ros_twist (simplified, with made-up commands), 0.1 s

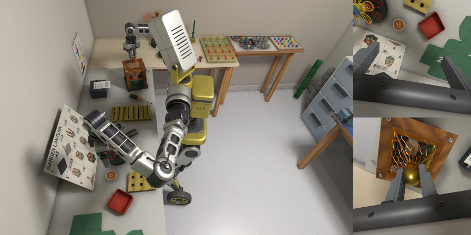R 396 -442 1041, 0 1 -100, 61 79 1, 25. L 334 397 1140, 0 0 -100, -33 94 0, 110. Base. Camera 54 853 1925, 0 -65 -76, -100 -6 5

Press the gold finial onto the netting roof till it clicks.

right_twist: {linear: {x: 0.000, y: 0.000, z: 0.000}, angular: {x: 0.00, y: 0.00, z: 0.00}}
right_gripper: {position: 0.016}
left_twist: {linear: {x: 0.000, y: 0.000, z: 0.000}, angular: {x: 0.00, y: 0.00, z: 0.00}}
left_gripper: {position: 0.110}
cmd_vel: {linear: {x: 0.000, y: 0.000}, angular: {z: 0.00}}
